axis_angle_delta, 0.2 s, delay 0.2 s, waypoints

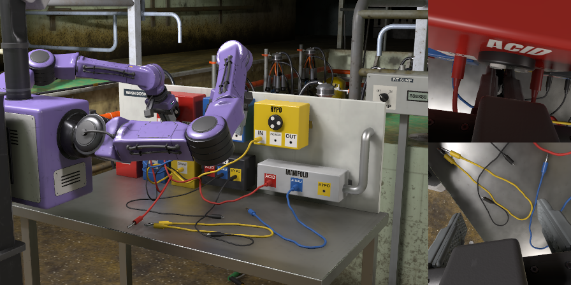R 394 -396 277, 8 20 -98, 94 -35 1, 94. L 650 -43 220, 55 0 -83, -1 -100 -1, 11. Base. Camera -1008 -1205 610, 84 50 -22, 51 -86 0

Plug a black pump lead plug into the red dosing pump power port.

right position: 0.4 -0.1 -0.2; rotation: 0.21 0.76 -0.61 0.8
left position: 0.4 0.0 -0.1; rotation: -0.14 -0.98 0.10 1.6; gripper: 0.0
base: 0.0 0.0 0.0
